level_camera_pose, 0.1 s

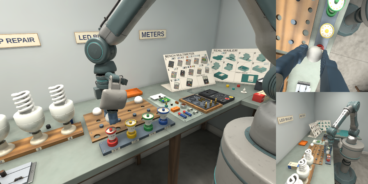R -108 274 423, 3 100 -3, 49 -4 -87, 42. Base. Camera 385, -2 37 93, 100 6 0
R473569356503600497549496413042 B500500500

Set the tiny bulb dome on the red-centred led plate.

R472569351503600496549495413039
